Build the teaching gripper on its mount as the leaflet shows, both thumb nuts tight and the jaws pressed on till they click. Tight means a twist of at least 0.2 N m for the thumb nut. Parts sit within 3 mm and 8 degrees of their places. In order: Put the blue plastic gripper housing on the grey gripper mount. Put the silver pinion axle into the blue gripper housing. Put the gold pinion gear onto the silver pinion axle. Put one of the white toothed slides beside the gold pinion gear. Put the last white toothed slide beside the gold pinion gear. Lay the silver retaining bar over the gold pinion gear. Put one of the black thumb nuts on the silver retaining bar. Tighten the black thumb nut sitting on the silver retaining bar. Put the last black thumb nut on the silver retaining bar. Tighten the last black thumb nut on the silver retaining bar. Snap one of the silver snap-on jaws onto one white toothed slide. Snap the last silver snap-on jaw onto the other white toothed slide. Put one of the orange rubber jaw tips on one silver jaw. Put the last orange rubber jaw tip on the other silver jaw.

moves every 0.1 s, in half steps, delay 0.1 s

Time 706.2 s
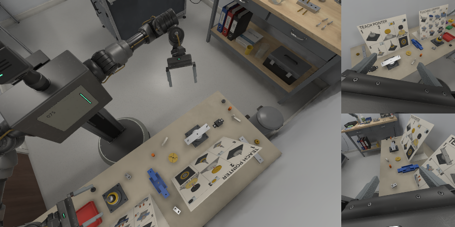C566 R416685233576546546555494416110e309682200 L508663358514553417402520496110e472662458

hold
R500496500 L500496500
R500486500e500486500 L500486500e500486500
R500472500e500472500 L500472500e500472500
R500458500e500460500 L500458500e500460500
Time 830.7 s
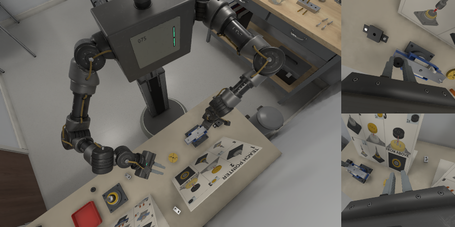C566 R483701262567571480471500404017e384674297 L546732329500600500430500429024e587624355

L502498498498618500500
L502498498498618500500e502500502
L502498498498618500500e500498500
L502498498498618500500e502502502
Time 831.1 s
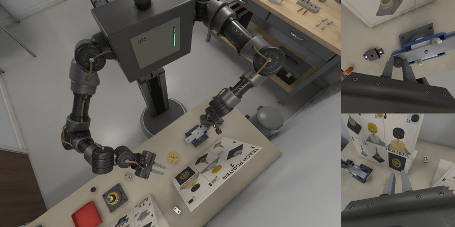C566 R483701263567571480471500404017e384674297 L547732329500600500400500502024e587624355

L502498498498618500500e502500502
L502498498498620500500
L502498498500620500500e500498500
L500498500500620500500
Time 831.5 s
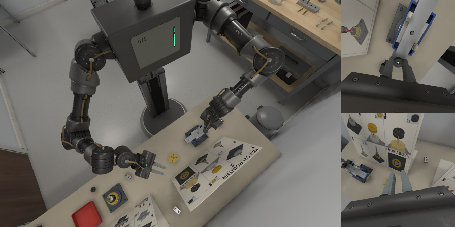C566 R483701262567571480471500404017e384674297 L547732329500600500433500574024e587624355

L500498500500608500500e504506504
L500498500498590500500
L500498500498570500500
L500498500500550500500
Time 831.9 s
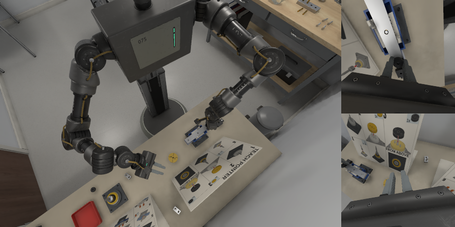C566 R483701262567571480471500404017e384675297 L547732329500600500500500600024e587624355

L500498500500532500500
hold
hold
hold
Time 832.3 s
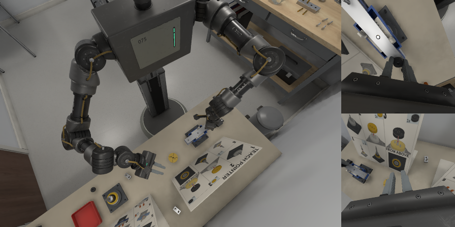C566 R483701262567571480471500404017e384674297 L547732329500600500523500597025e586623355

L500498500500522500500
L500498500500538500500
L500498500500532500500
hold
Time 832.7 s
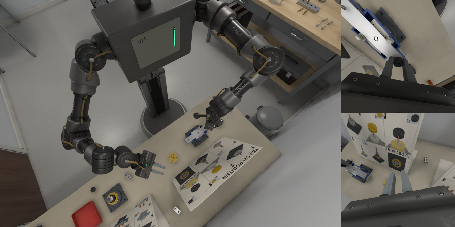C566 R483701262567571480471500404017e384674297 L547732329500600500535500594025e586622354

hold
hold
L500498500500502500510
hold
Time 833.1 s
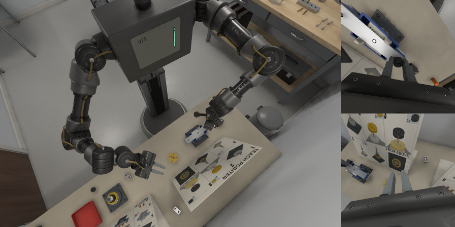C566 R483701262567571480471500404017e384674297 L547732329500600500540500591025e586622354

hold
hold
L500502502500478500500
L500502502500438500500
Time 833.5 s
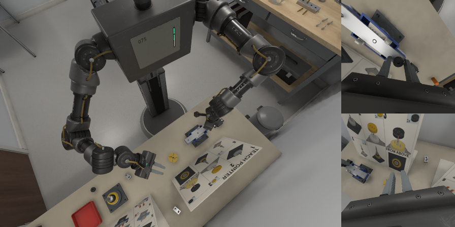C566 R483701262567571480471500404017e384674297 L547732329500600500540500592035e586622354

L500500500500406500500
L500498500500394500500
L500500500500392500500
L500500500500392500500
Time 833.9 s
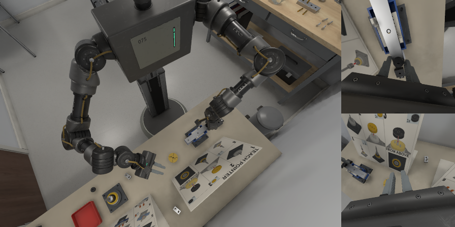C566 R483701262567571480471500404017e384674297 L547732329500600500478500598035e588626356

L500500500500390500500
L500500500500392500500
L498500502500392500500e505516508
L500500500500392500500
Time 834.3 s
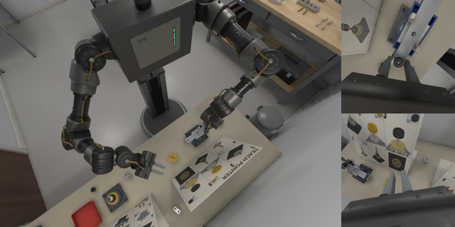C566 R483701262567571480471500404017e384674297 L547732329500600500417500556035e590631359

L500500500500392500500
L500500500500392500500
L502500500502392500500
L500500502502392500500
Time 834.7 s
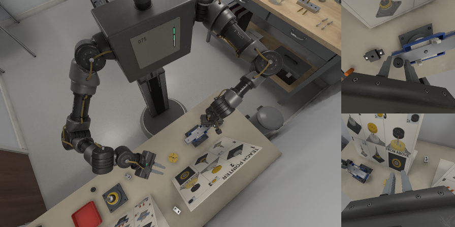C566 R483701262567571480471500404017e384674297 L547732329500600500401500485035e591635361

L500500500500414500500
L498500500500454500500
L500500500
hold
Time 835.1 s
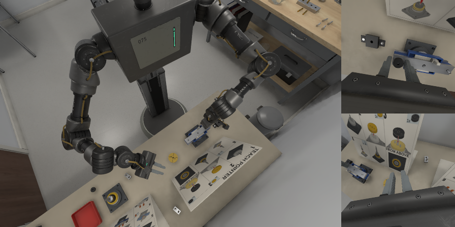C566 R483701262567571480471500404017e384674297 L547732329499600500420500440035e591639362

hold
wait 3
L500502500
hold
hold
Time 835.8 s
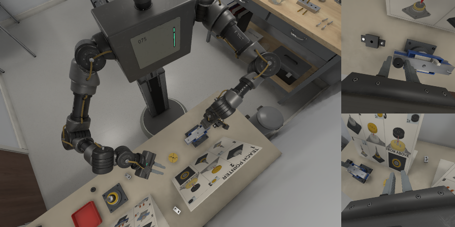C566 R483701262567571480471500404017e384674297 L547732329500600500420500440035e591639362

hold
R486506497500504502527 L500484500e499476492
R467514493500510506500 L502468502498502498500e503452488
R445522486503518510500 L506458502494504494500
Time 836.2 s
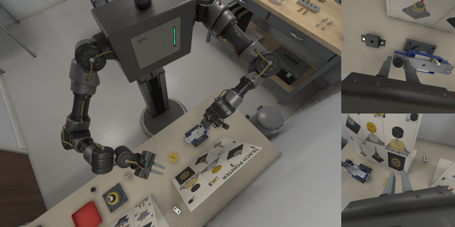C566 R481702262566572478469500405017e383674297 L547731329500600500420500441035e591638362

R428528482507522513500 L510462503489506493500
R412534477507526517500e448464504 L522472502483512487500
R402540476510530519500e440454503 L530484504475516484500
R396542474512534519500e444456504 L532490503470518482500
